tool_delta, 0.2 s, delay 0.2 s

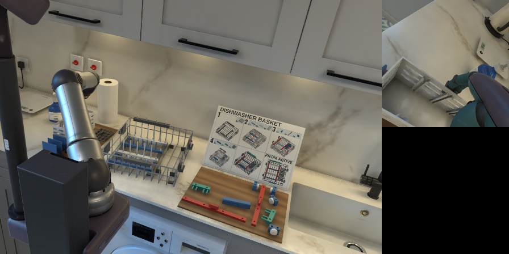R -468 778 1411, 13 99 -5, -94 14 32, 75, tips 15 2 125, 24 92 126, 6 92 125, -10 41 58, -21 40 52. Base. Camera 900, 6 47 88, 99 -13 0

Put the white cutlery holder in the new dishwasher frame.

R499482444500500500485t501523500i498489501m500488498r500501499l500501499
